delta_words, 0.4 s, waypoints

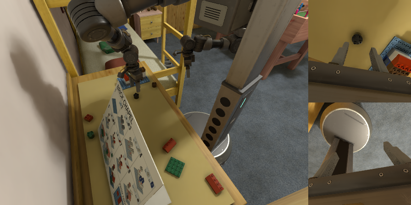R 234 644 930, 18 98 0, 14 -3 99, 110. L -115 586 687, 0 100 0, -62 0 79, 51. Base. Camera 665, -1 72 69, 100 1 0

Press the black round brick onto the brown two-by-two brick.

R right 0 L down 23 near 10 ccw 1 B500500500
